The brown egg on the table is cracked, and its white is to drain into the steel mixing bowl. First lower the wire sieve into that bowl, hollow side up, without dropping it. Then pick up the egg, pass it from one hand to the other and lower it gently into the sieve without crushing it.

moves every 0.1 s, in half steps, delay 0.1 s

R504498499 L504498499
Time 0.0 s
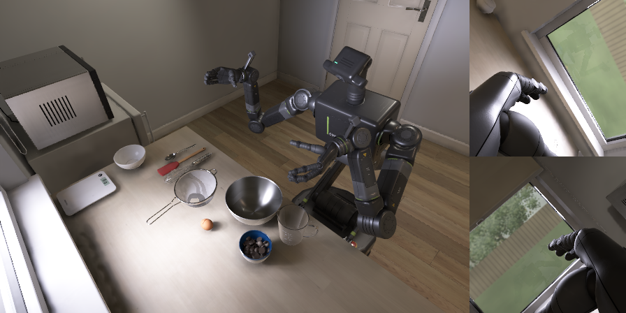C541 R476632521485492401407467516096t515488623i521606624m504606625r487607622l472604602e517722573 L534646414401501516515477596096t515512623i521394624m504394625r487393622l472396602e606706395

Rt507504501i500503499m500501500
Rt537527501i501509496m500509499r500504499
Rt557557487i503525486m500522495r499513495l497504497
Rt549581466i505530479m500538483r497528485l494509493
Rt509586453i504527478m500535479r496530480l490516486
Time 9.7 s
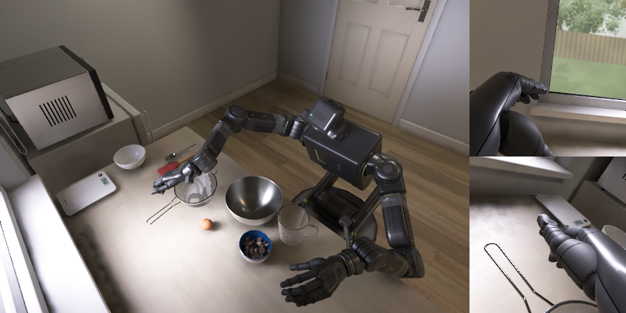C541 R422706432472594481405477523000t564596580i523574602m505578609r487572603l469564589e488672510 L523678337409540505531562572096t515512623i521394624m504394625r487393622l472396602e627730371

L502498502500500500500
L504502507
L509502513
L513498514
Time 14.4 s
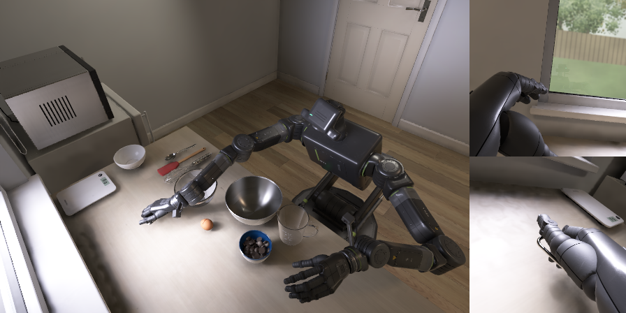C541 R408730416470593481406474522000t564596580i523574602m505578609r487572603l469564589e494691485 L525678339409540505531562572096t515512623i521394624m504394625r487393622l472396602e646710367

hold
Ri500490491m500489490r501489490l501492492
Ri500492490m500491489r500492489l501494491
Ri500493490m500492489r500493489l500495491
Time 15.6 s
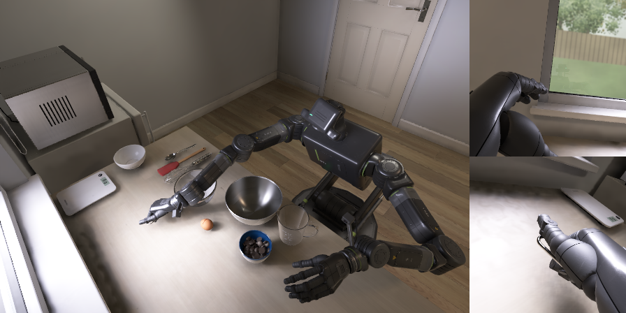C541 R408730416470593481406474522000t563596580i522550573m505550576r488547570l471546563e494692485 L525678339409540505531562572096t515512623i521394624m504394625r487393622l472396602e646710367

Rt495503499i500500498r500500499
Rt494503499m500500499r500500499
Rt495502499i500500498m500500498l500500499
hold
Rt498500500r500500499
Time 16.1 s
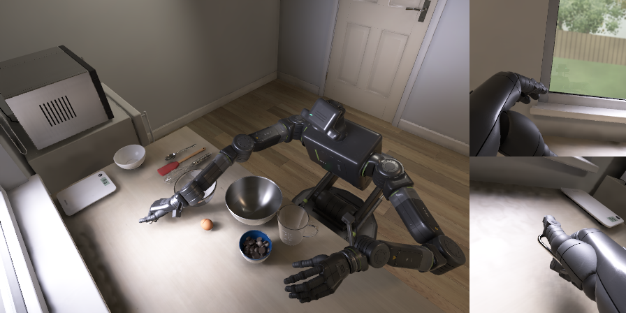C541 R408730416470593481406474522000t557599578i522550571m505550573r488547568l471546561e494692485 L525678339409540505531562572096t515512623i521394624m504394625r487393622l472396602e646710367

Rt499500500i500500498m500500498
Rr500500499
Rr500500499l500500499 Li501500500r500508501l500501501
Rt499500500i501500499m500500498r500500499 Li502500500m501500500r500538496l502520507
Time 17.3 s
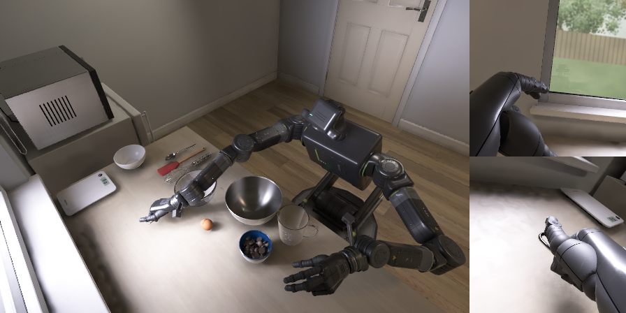C541 R408730416470593481406474522000t554600578i523549567m505550566r488547565l471546560e494692485 L525678339409540505531562572096t515512623i523394624m506394625r490460567l478461561e646710367

R504492507i500500498m500500498r500500499
R506486507r500500499
R506480509t503499501r500500499
R508476509t506498501m501500498r500500499l500500499
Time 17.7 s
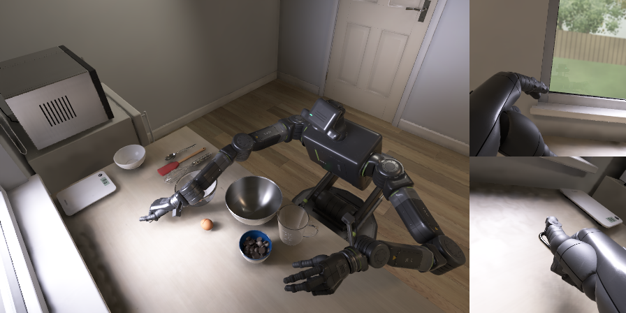C541 R408729417470593481406474523000t554600578i523549567m505550565r488547564l471546559e494691486 L525678339409540505531562572096t515512623i523394624m506394625r490460566l478461560e646710367

R508472511t508497502i500500499m501500500l499500500
R508470511t508496502m500500499
R508472509
R508478509r500500499l501500500
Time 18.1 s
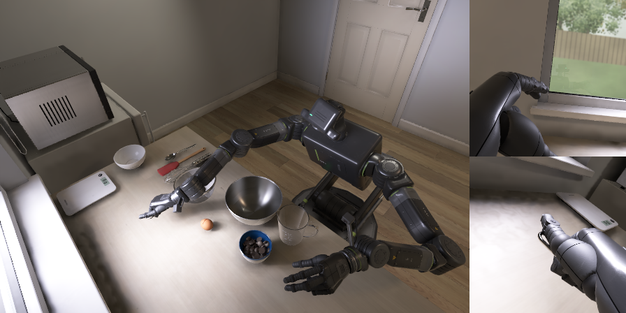C541 R409724418469593480406474523000t562598578i523549567m505550565r488547563l470545559e493687489 L525678339409540505531562572096t515512623i523394624m506394625r490460566l478461560e646710367

R506488507i500500498
R503492505502500498500m500500498
Ri500500497m500501497r500500497l500500499
Ri500500497
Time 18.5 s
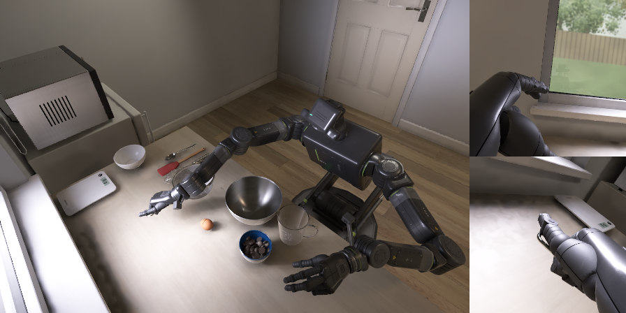C541 R410721418470593481406474522000t564597579i523549567m505550564r488547562l471546559e493685489 L525678339409540505531562572096t515512623i523394624m506394625r490460566l478461560e646710367

R503498505i500500497m500501497l500500499
R503494505502500500500i500500497m500501497r500501497l500500499
R504490507i500500497m500501496l500500499
R508482509i500500497l500500499
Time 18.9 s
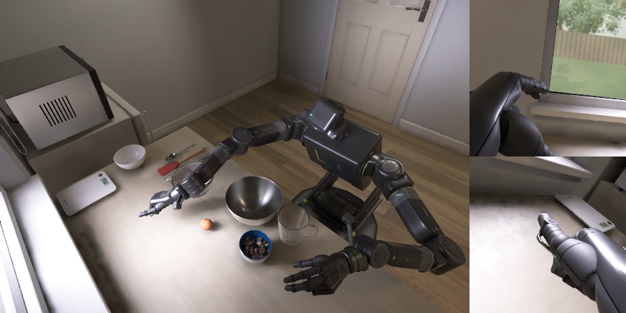C541 R410721418470594481406475522000t564597578i522548565m505549562r488547559l471546557e493685489 L525678339409540505531562572096t515512623i523394624m506394625r490460566l478461560e646710367

R511472514502500502500i500500497m500501496r500501497l500500499
R512460518505500503500i500500497l500500499
R514450520l500500499
R519442523504500501500i500500497r499501497l500500499
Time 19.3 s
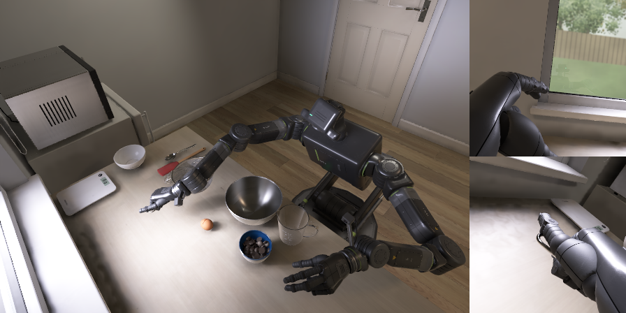C541 R412715420468593482406472522000t564597578i522547563m505548561r488546557l471546556e492680493 L525678339409540505531562572096t515512623i523394624m506394625r490460566l478461560e646710367

R519436525505500503500m500501496
R523434522507500503500i501500497l500500499
R526438517507500503500r500501497
R536446507505500503500i500501497l500500499
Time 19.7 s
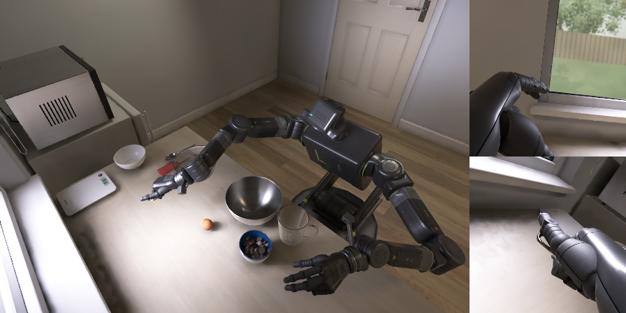C541 R415703424466593485407470521000t564597578i522546563m505548560r487545556l471546555e492674497 L525678339409540505531562572096t515512623i523394624m506394625r490460566l478461560e646710367

R546458495r500501497
R557468480502500500500r500501497l500500499
R568478466i500501497
R577486458502500500500l500500499
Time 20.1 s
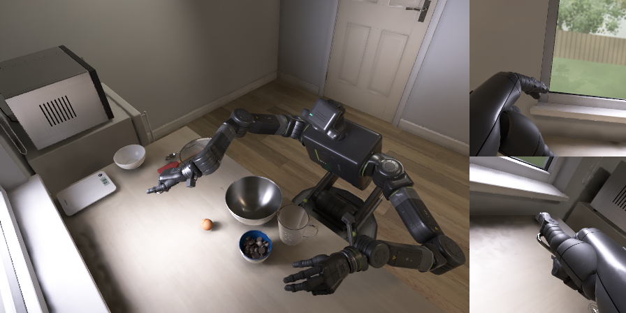C541 R426694421464592487408467521000t564597578i522546562m505548560r487544554l471546554e495667497 L525678339409540505531562572096t515512623i523394624m506394625r490460566l478461560e646710367

R579492455
R579494455l500500499
R577496456
R575502458
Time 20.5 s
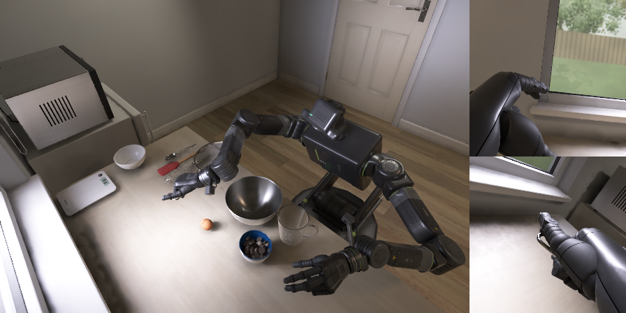C541 R442693411464592487408467521000t564597578i522546562m505548560r487544554l471545553e501665489 L525678339409540505531562572096t515512623i523394624m506394625r490460566l478461560e646710367

R575508458l500500499
R571510459
R566510462
R560510465l500500499
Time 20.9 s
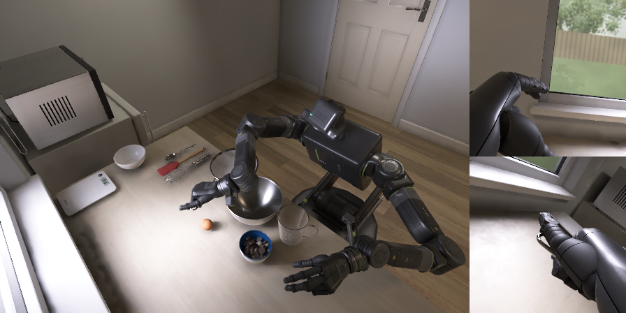C541 R455694402464592487408467521000t564597578i522546562m505548560r487544554l471545552e505665483 L525678339409540505531562572096t515512623i523394624m506394625r490460566l478461560e646710367

R551508471
R543506479e522518469
R534504485l500500499e511524475
R524504489e510524478
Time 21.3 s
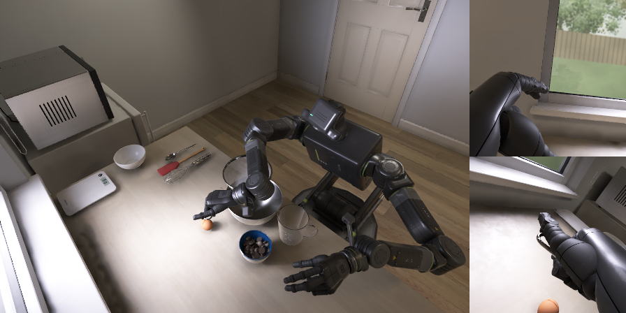C541 R467697394464592487408467521000t564597578i522546562m505548560r487544554l471545552e511668475 L525678339409540505531562572096t515512623i523394624m506394625r490460566l478461560e646710367

R515500493e509518484
R510498498l500500499e504516489 Le498500500
hold
hold
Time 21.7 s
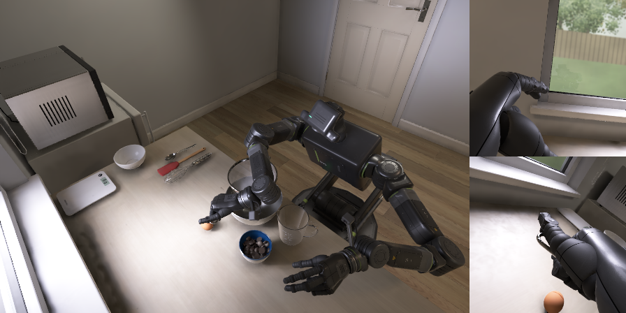C541 R470697392464592487408467520000t564597578i522546562m505548560r487544554l471544551e512670474 L525678339409540505531562572096t515512623i523394624m506394625r490460566l478461560e646709367

Rl499500499
hold
R500498502
R501498504l500501499
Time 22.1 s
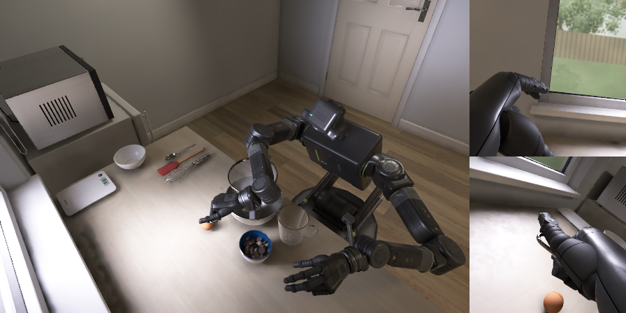C541 R470698393464592487408467520000t564597578i522546562m505548560r487544554l470544550e512671474 L525678339409540505531562572096t515512623i523394624m506394625r490460566l478461560e646710367

R497508507502502500500
R494522511502506500500e493530493
R490542512504508501500
R486558513504510501500l500501499
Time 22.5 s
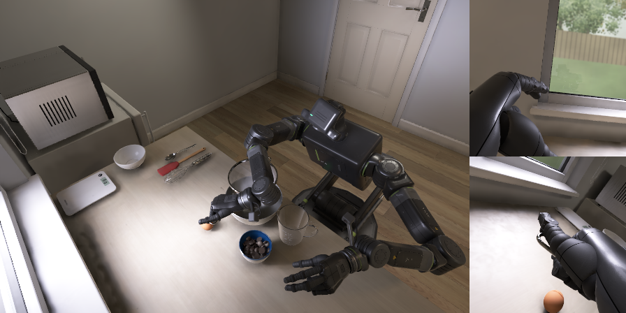C541 R470700393463592488408467522000t564597578i522546562m505548560r487544554l470544550e511673473 L525678339409540505531562572096t515512623i523394624m506394625r490460566l478461560e646710367

R490560510504508501500e494544489
R496554509e490546492
R499546506502502500500e493540493
R499536504
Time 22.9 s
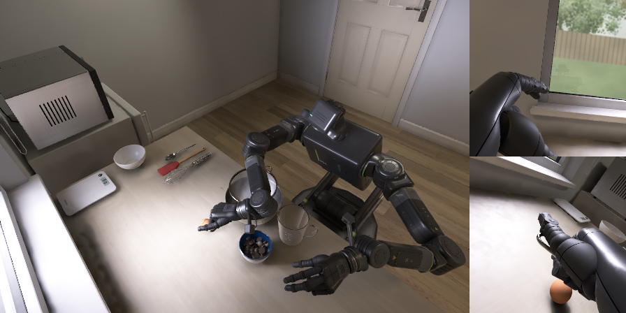C541 R467713395462592492410465526000t564597578i522546562m505548560r487544554l471544549e508681472 L525678339409540505531562572096t515512623i523394624m506394625r490460566l478461560e646709367

R500526502
R500514502500500500500
R501508504
R501504504
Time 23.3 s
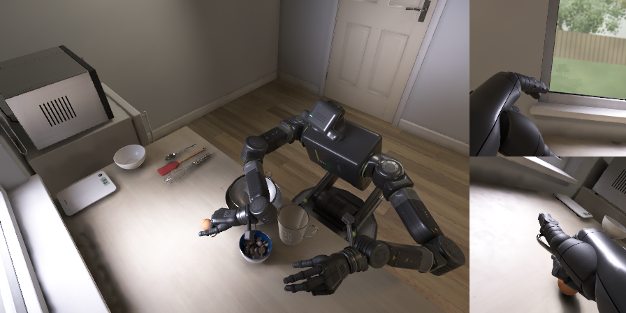C541 R467719395461592492410465526000t564597578i522546562m505548560r487544554l471544549e507685472 L525678339409540505531562572096t515512623i523394624m506394625r490460566l478461560e646710367

hold
hold
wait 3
R498496502
hold
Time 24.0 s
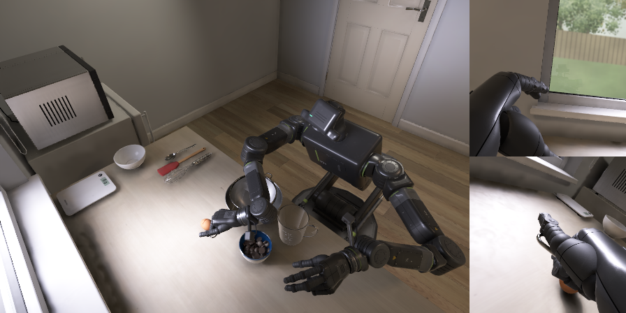C541 R467720395461592492410464526000t564597578i522546562m505548560r487544554l471544549e507685472 L525678339409540505531562572096t515512623i523394624m506394625r490460566l478461560e646710367

hold
hold
R501498506500500500500
R502500508
R501500506500500500500
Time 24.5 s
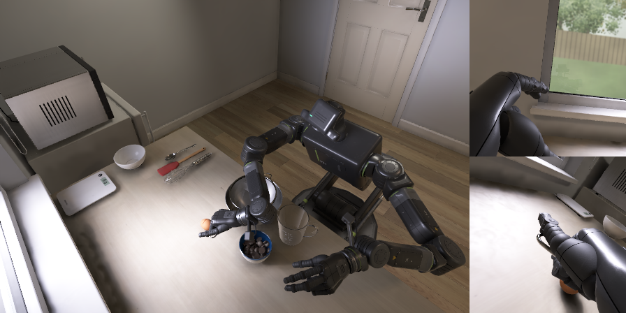C541 R467720395461592492410464526000t564597578i522546562m505548560r487544554l471544549e506685472 L525678339409540505531562572096t515512623i523394624m506394625r490460566l478461560e646710367

hold
R503496504
hold
R501496504498500500500i500500497m500501497r500501498l500500499
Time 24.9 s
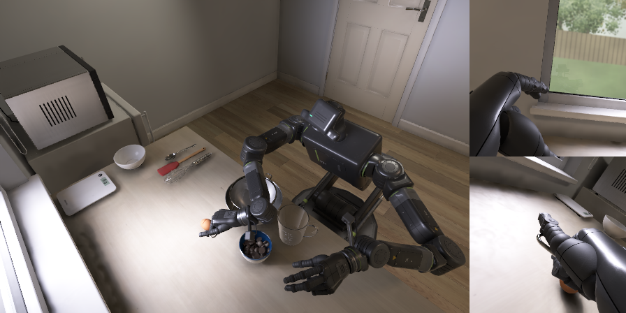C541 R467720395461592492411464526000t564597578i522546562m505548560r487544554l471544549e506685473 L525678339409540505531562572096t515512623i523394624m506394625r490460566l478461560e646710367

Ri500500508m500499509r501498509l501498508
Ri500512530m500510535r501507534l500504528
Ri501530539m500526546r499530548l498519538
Ri501529529m500535537r499534538l494523529
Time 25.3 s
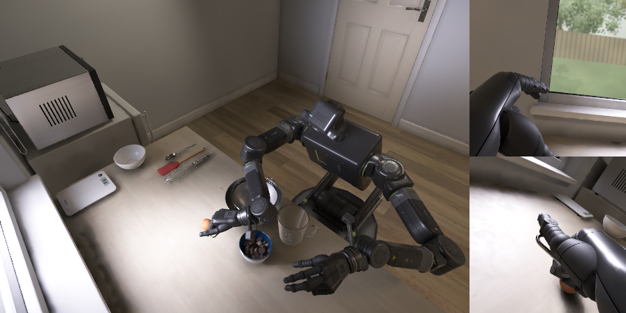C541 R467720395460591491411464527000t564596579i522546574m505546573r488542567l474542560e506685473 L525678339409540505531562572096t515512623i523394624m506394625r490460566l478461560e646710367

Rl496516511
Ri500510503m500513505r499510503l500508504
Rt500500501l500505502
Ri500503501
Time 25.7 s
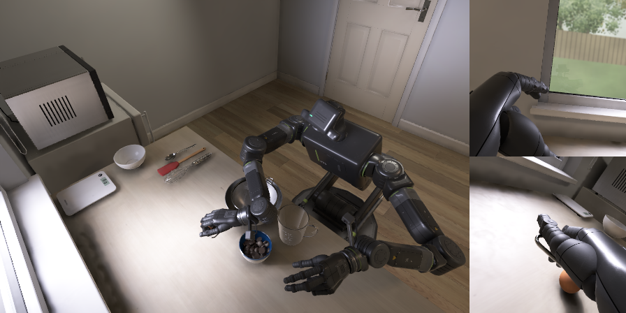C541 R467720395460591491411464527000t565596579i523577604m505581610r487576605l468564590e506685473 L525678339409540505531562572096t515512623i523394624m506394625r490460566l478461560e646710367

R499492504
R495482507t500499501
R490464512500498498500
R487448515
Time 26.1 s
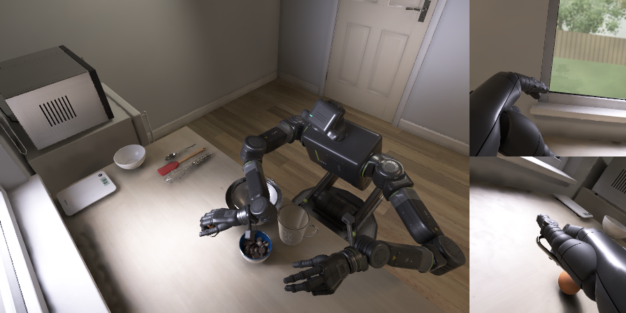C541 R467719395460591491411464527000t565596580i523579604m505582611r487576605l468567590e506685473 L525678339409540505531562572096t515512623i523394624m506394625r490460566l478461560e646710367

R484434520496494499500t500500499
R481428524493490497500
R477434529491486494500
R480448531488482492500
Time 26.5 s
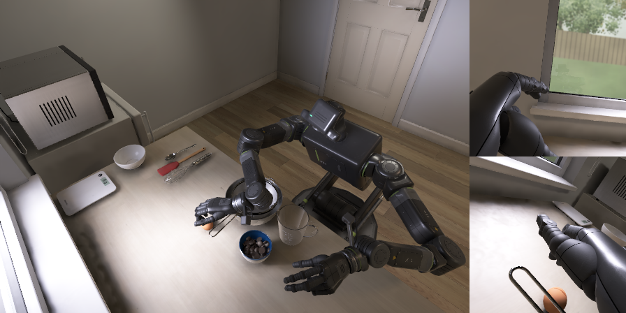C541 R463705399463592486408467523000t565595580i523579604m505582611r487576605l468567590e501676482 L525678339409540505531562572096t515512623i523394624m506394625r490460566l478461560e646710367

R480464533484476491500
R484476534482472490500
R485484536482472490500
R487488535482472490500
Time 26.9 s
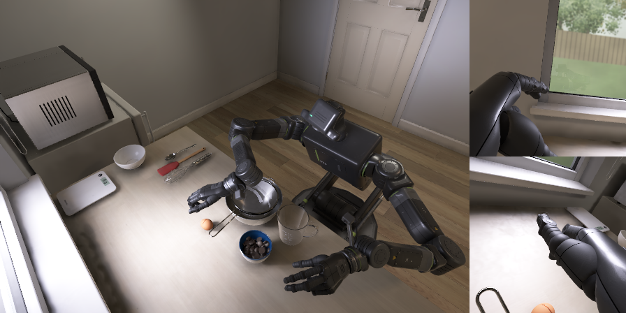C541 R460698404472592472404474511000t565595580i523579604m505582611r487576605l468567590e493675494 L525678339409540505531562572096t515512623i523394624m506394625r490460566l478461560e646710367

R487492535481470488500
R486490533481470488500
R484490534481470488500
R486490533482472490500
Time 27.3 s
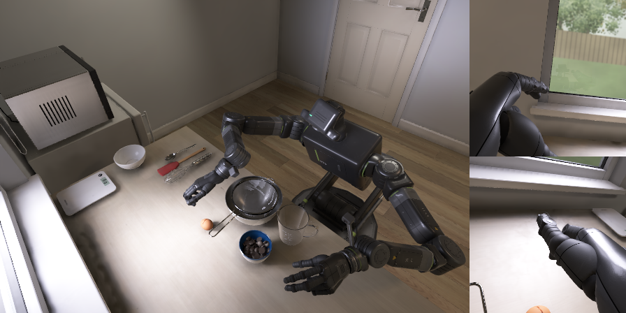C541 R457696411489588453402483491000t565595580i523579604m505582611r487576605l468567590e483680516 L525678339409540505531562572096t515512623i523394624m506394625r490460566l478461560e646710367

R484494534482472490500
R486496533481470488500
R486506529479470488500
R487518527479470488500
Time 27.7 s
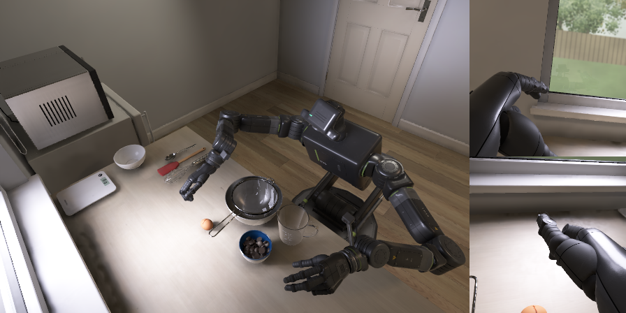C541 R455695417505582442404487474000t565595580i523579604m505582611r487576605l468567590e481686527 L525678339409540505531562572096t515512623i523394624m506394625r490460566l478461560e646710367

R488540521482472490500
R491554516482472490500
R494560511484476491500
R495552507488482492500
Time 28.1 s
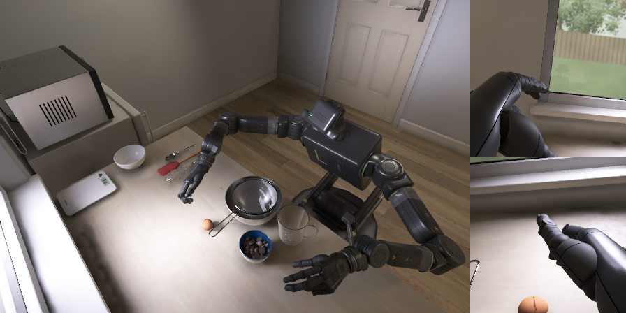C541 R453704421526570434412489454000t565595580i523579604m505582611r487576605l468567590e479699539 L525678339409540505531562572096t515512623i523394624m506394625r490460566l478461560e646710367

R499538504491488496500
R499524504493492497500
hold
R500500502
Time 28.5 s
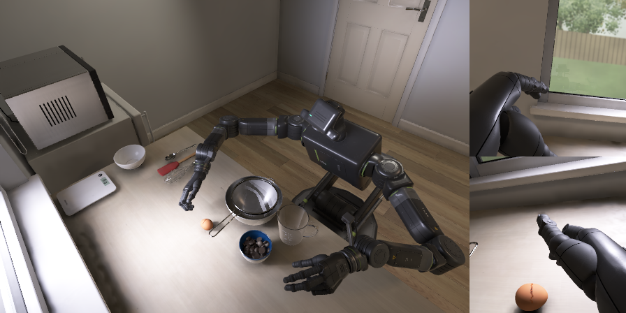C541 R453712422534565432416489447000t565595580i523579604m505582611r487576605l468567590e480703541 L525678339409540505531562572096t515512623i523394624m506394625r490460566l478461560e646710367

hold
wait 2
R502498500
R504498499
R504500499
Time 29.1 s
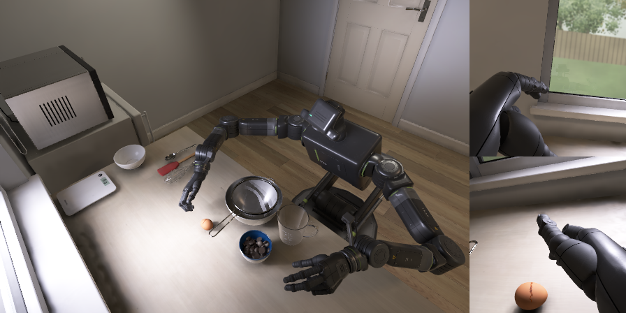C541 R453712422534565432416489447000t565595580i523579604m505582611r487576605l468567590e480703541 L525678339409540505531562572096t515512623i523394624m506394625r490460566l478461560e646710367

R502498500
hold
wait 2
Rt507491506i500503506m500501501r500499500
Rt511465523i500511516m500507506r500489496l501496499
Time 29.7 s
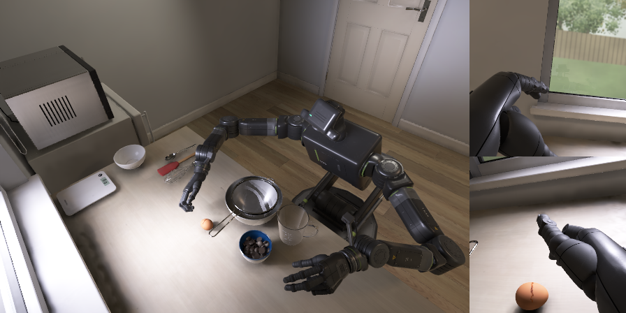C541 R453712421534565432416489447000t566593581i523580606m505582611r487576605l468567590e480703541 L525678339409540505531562572096t515512623i523394624m506394625r490460566l478461560e646710367

Rt495434539i500522519m501512510r501474485l503488495
Rt459414537i501522511m501517511r503469472l508476483
Rt443429521i501512503m501516508r505478471l509476476
Rt459459505i500504500m501511504l508486480
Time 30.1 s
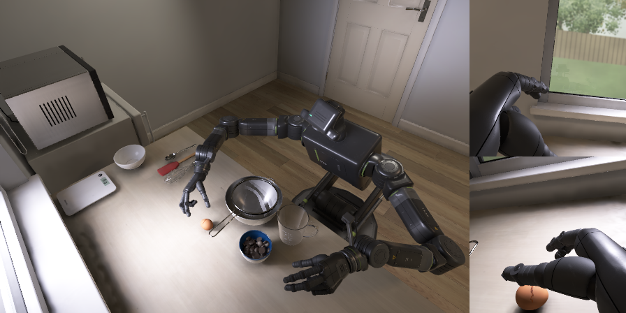C541 R453712421534565432416489447068t550518624i524604624m506598623r490547583l471547579e480703541 L525678339409540505531562572096t515512623i523394624m506394625r490460566l478461560e646710367

Rt482480497r500497489l505497489
Rt491492497l502500494
Rr500499496l501500496
R502500500t496505501i500492501m500495500
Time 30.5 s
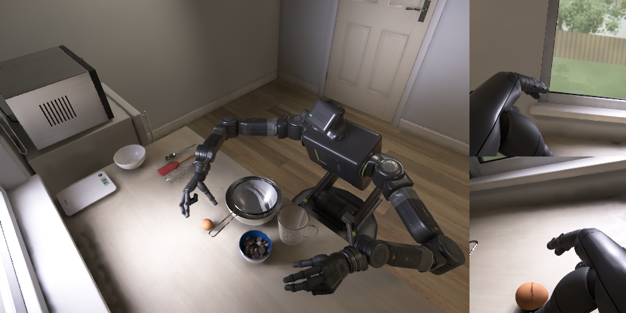C541 R453712421534565432416489447096t517489623i523606624m506606625r490541567l479539562e480703541 L525678339409540505531562572096t515512623i523394624m506394625r490460566l478461560e646710367

R504508497t499511501i500486501m500490500
R507518493t500516501i500486500m500488500
R511530485t500513500i500488500m500488500
R512538481t500512500i500494500m500488500
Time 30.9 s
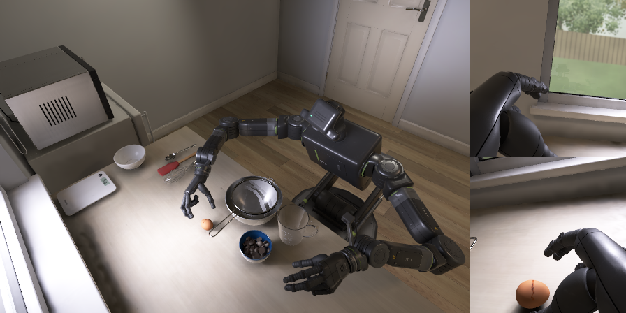C541 R454716419534565432416489447072t515504624i523589625m506593625r490540566l478539560e480705540 L525678339409540505531562572096t515512623i523394624m506394625r490460566l478461560e646710367

R512538479t500507500i500494500m500490500
R512530481m500495500
R511524483t500503500i500499500m500499500
R510518488t500508500i500497501m500498500r500500499l500500498
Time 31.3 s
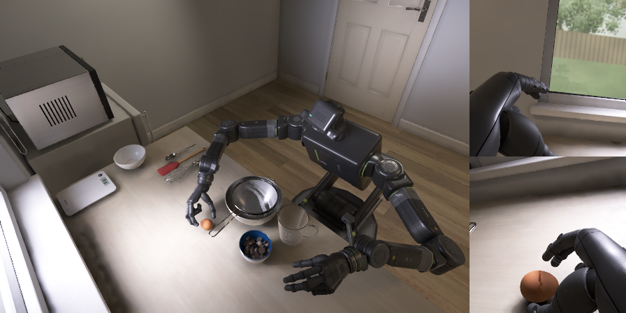C541 R456723415534565432416489447058t515510624i523584625m506584625r490540566l478539560e479707537 L525678339409540505531562572096t515512623i523394624m506394625r490460566l478461560e646710367

R507512493t500501500i500499500m500499500r500500501l500500499
R504506497t500498500m500499500r500500501
R502502500
hold
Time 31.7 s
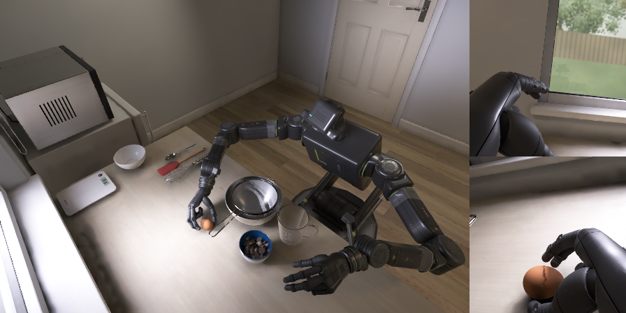C541 R457725414534565432416489447056t515512624i523582625m506583625r490540566l478539559e479709536 L525678339409540505531562572096t515512623i523394624m506394625r490460566l478461560e646710367

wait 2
Rt500504500i500495500m500495500
Rt500505500
Rt500505500i500495500m500495500
Rt500504500i500495500m500495500
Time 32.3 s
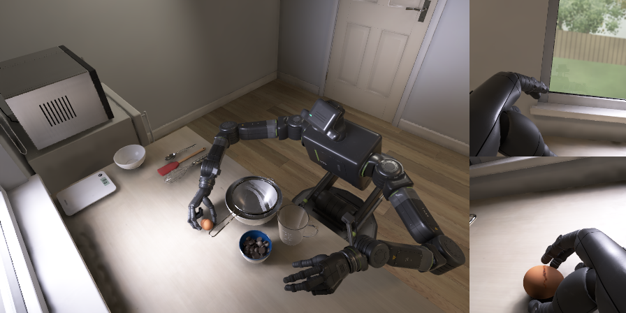C541 R457726414534565432416489447048t515515624i523578625m506579625r490540566l478539559e479709536 L525678339409540505531562572096t515512623i523394624m506394625r490460566l478461560e646710367

Rt500504500m500495500
Rt500504500i500496500m500495500
Rt500504500i500496500m500495500
Rt500499500i500496500m500499500
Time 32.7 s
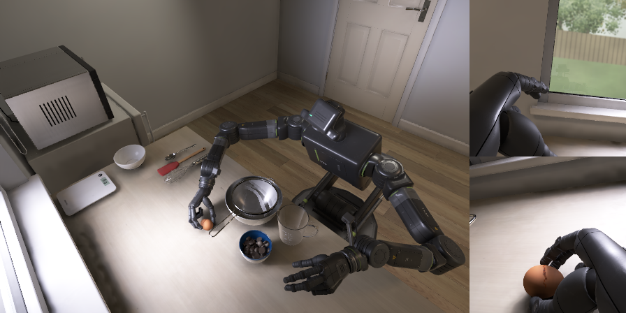C541 R457725414534565432416489447040t515518624i523574625m506574626r490540566l478539559e479709536 L525678339409540505531562572096t515512623i523394624m506394625r490460566l478461560e646710367

Rt500502500i501500500m500499500
Rt500508499i500499500m500497499r500500497l501501498
hold
Rt500508499i499497500m500496499r500500497l501500497
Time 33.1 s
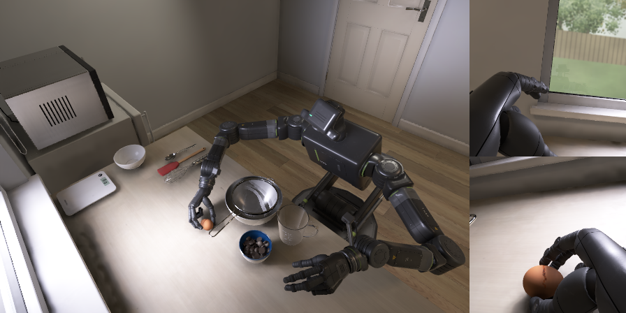C541 R457726414534565432416489447039t515519624i524573626m506573626r490540564l479540558e479709536 L525678339409540505531562572096t515512623i523394624m506394625r490460566l478461560e646710367

Ri500496499m500495499r500500497l500500498
Rr500500497l500500498
Rr500500497l500500498
R502494502 L501496506t500496501i500507501m500504500
